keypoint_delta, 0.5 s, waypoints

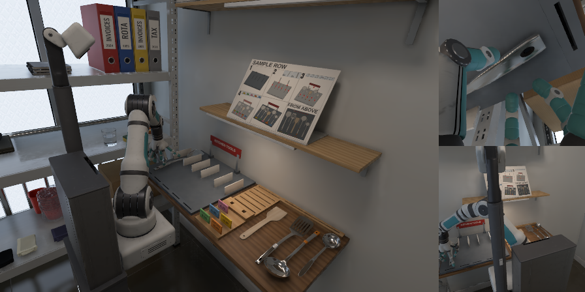R -314 697 1292, 6 100 5, -68 0 74, 54, tips 0 -35 147, 113 -37 129, 20 28 146, -20 28 147, -109 -35 132. Base. Camera 748, 2 41 91, 100 -6 0

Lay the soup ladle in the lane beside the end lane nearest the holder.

R499526502497500503504500496t500500500i500500501m500500501r500500500l496499496 B500500500
